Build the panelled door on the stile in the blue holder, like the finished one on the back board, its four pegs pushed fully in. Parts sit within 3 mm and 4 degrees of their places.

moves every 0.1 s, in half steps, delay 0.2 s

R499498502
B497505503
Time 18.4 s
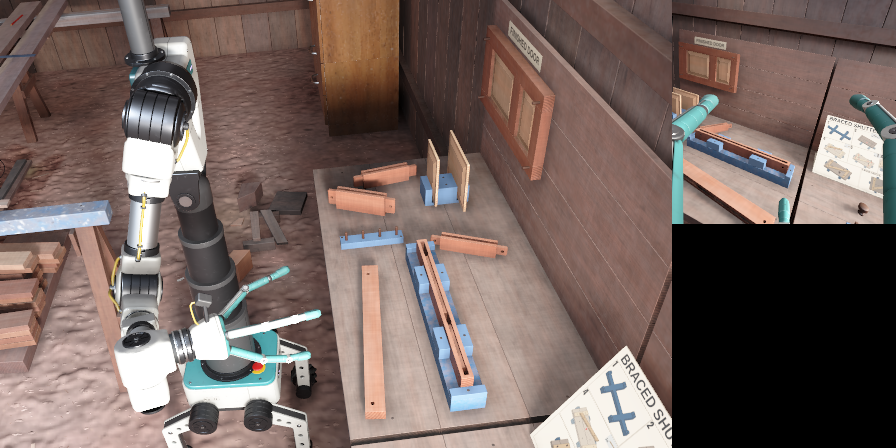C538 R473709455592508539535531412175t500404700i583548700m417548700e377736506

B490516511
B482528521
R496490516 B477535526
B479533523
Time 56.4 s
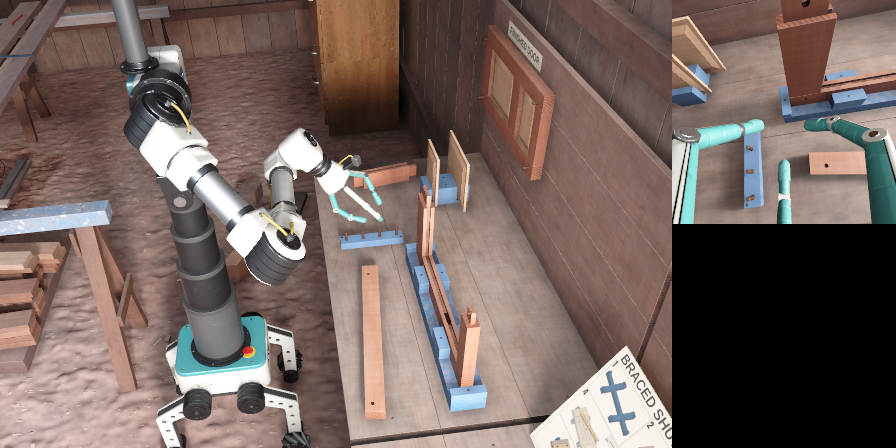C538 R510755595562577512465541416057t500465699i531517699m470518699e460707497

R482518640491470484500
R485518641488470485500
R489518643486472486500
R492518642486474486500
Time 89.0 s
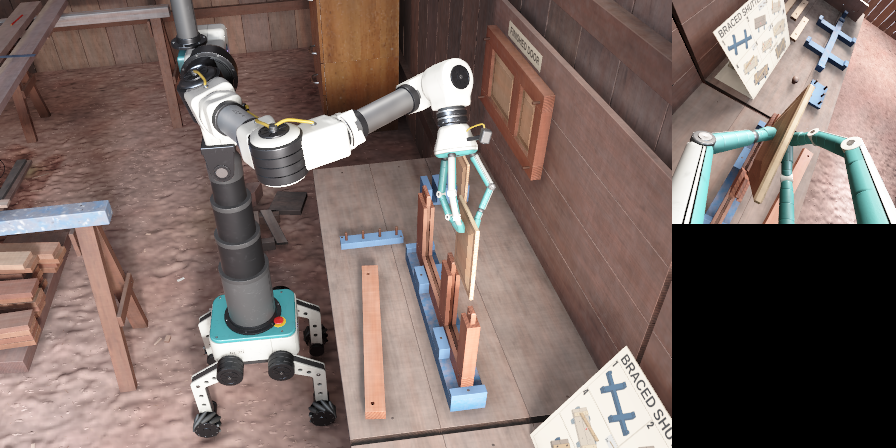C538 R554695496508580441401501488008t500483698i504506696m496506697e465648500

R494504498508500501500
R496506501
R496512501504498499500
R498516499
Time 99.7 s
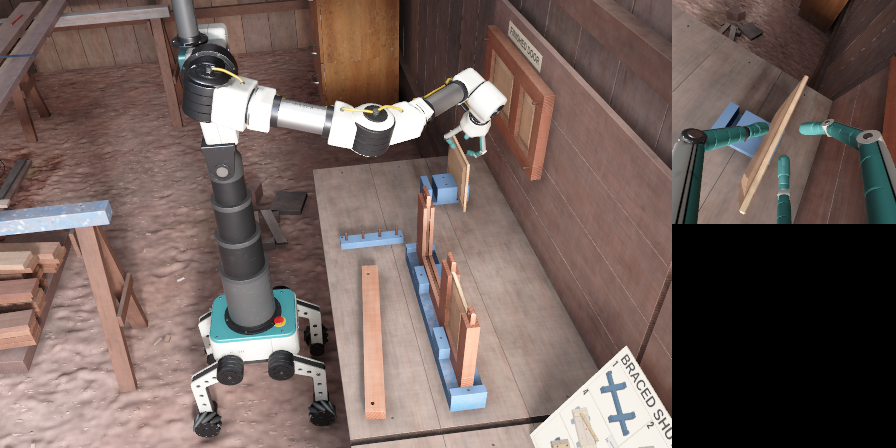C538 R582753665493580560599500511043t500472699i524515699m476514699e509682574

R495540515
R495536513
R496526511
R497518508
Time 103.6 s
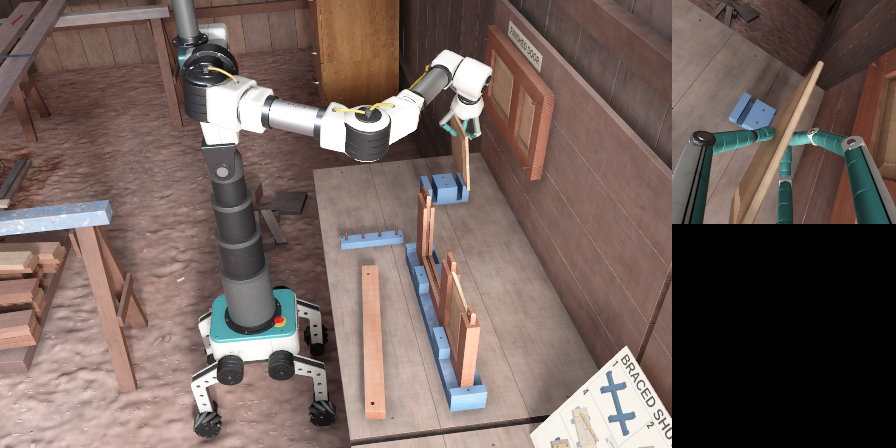C538 R576729646505585553599489508008t500482699i504505696m495505696e504667543

R464434387494502494500
R464438387495500496500e444470414
R464438387497500497500e442470420
R466440386e440476425
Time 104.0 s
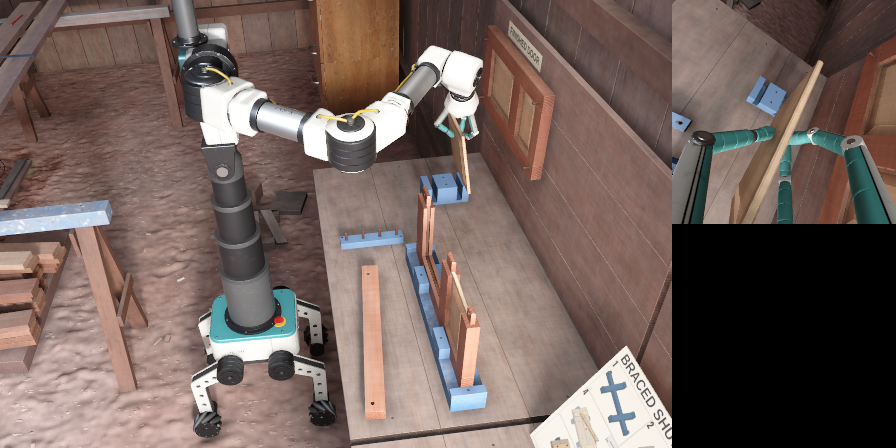C538 R571718626511586550598484507008t500482699i505505696m495505696e494662526

R465440383e436482428
R467442384e438480435
R465444383501498503500e437482439
R467444384502498505500e442484449
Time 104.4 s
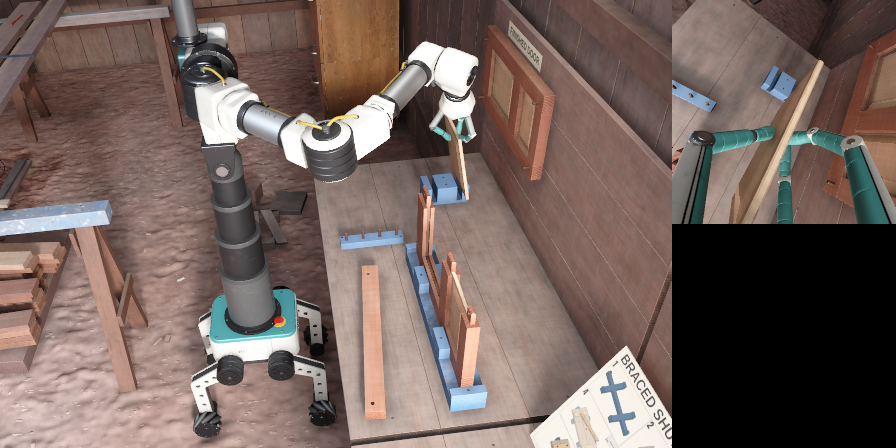C538 R566708606512586549598483507008t500482699i505505696m495505696e484658513

R468444382504498508500e446488455
R468446380504498508500e450486461
R467450380505496510500
R467452378507496511500t500533486i495477493m509477491
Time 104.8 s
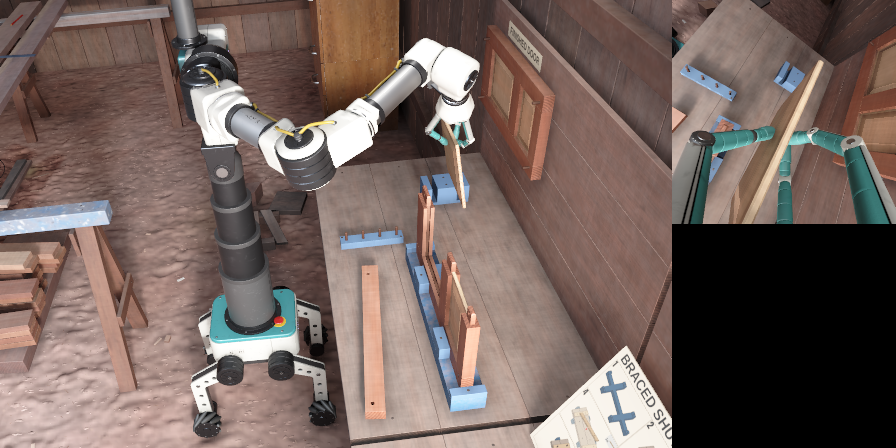C538 R560700585509585551599485507008t500482699i505505696m495505696e473655505

R465456377509496512500
R467464378508496513500
R468472382508496513500
R474494401508496513500
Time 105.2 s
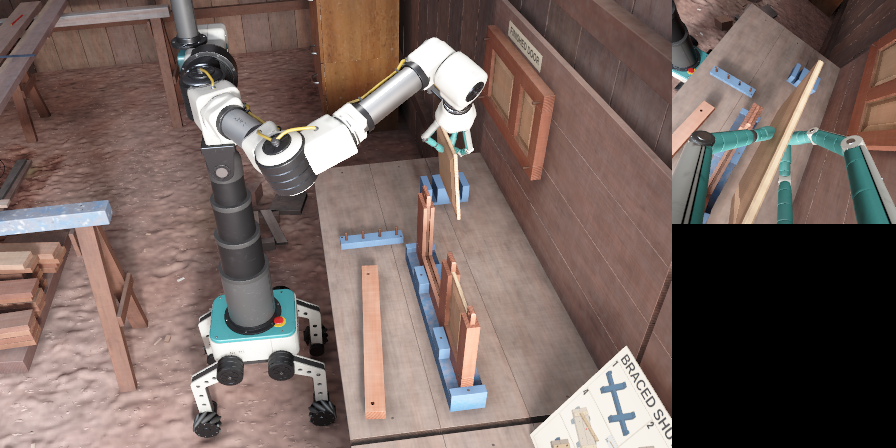C538 R555692564503583555599491509008t500482699i505505696m495504696e466654500

R480522431507496511500
R488536462506496508500
R493526485
hold
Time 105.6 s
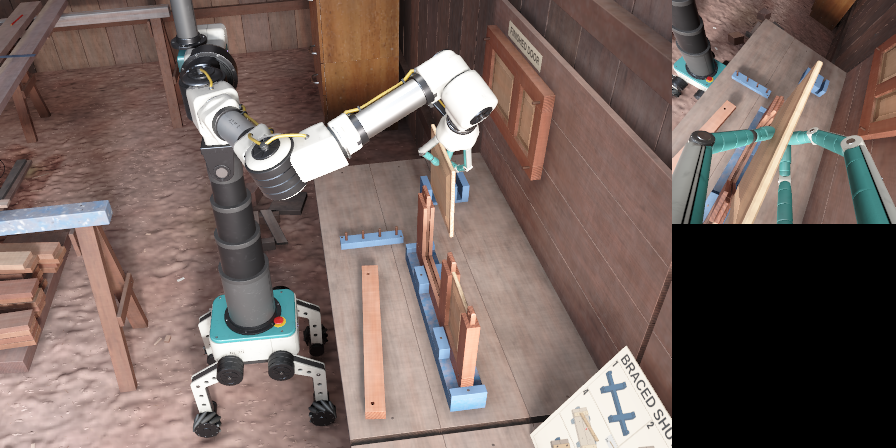C538 R551693548495580559599498511008t500482699i505505696m495504696e464655498

hold
hold
hold
Rt500534485i496478493
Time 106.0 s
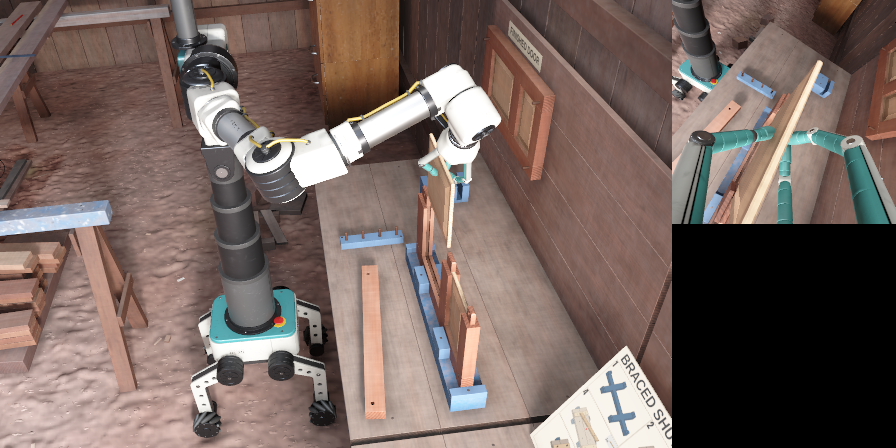C538 R550695547494580560599499512008t500482699i505505696m495504696e464656498

hold
hold
R499494504
hold
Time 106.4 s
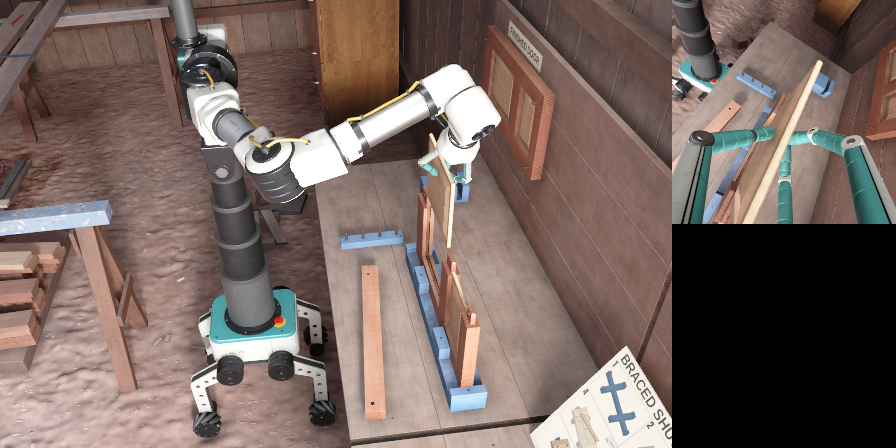C538 R550695547494580560599499512008t500482698i505505696m495505696e464656498

hold
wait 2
R497500503
R498506506498500499500
R498514506e502500501
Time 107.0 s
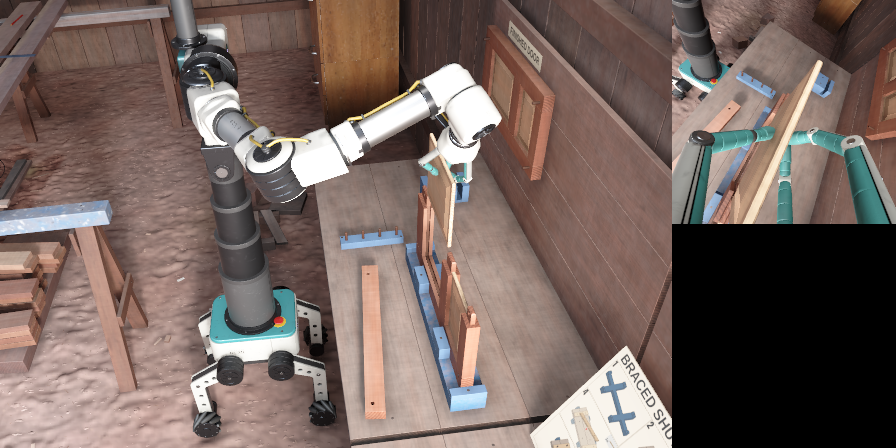C538 R550695547494580560599499512008t500482698i505505696m495505696e464656498

R497518508496502499500
R497522509494502500500
R495524513492500499500
R496524516
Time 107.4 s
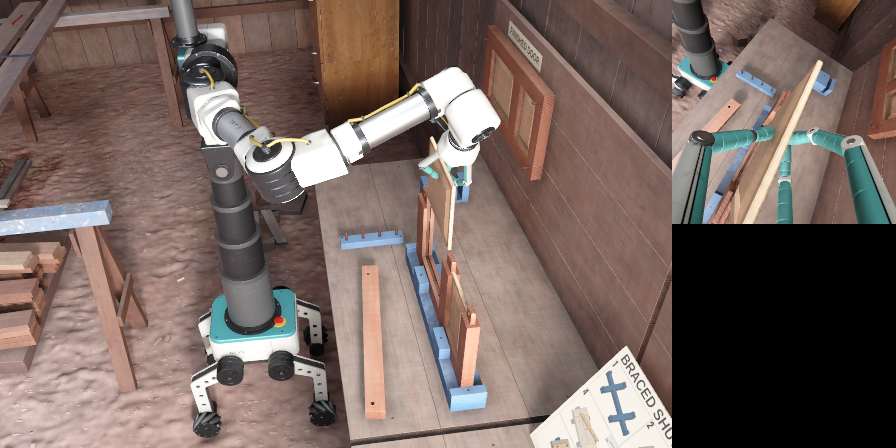C538 R551699548494581558599499511008t500482698i505505696m495505696e464656498

R497524514494500500500
R497524509
R496522505
R497522503t499535485i497478494m509477492
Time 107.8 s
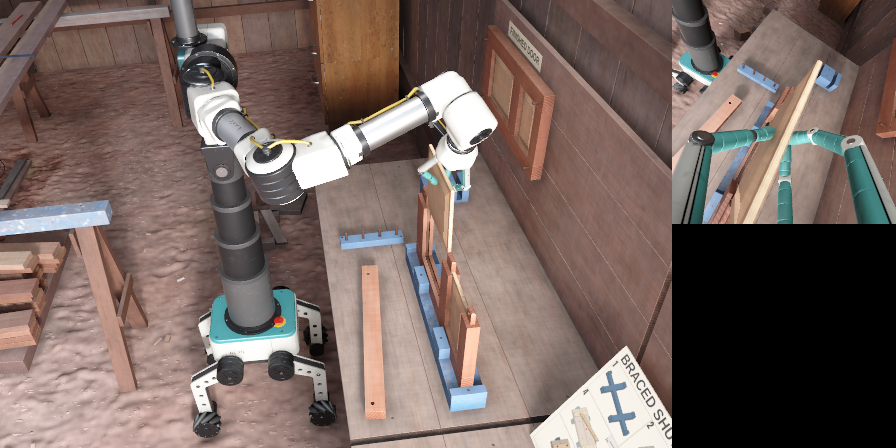C538 R550704549494583555599499512008t500482698i505505696m495505696e464657498

R496522501
R496516501
hold
hold
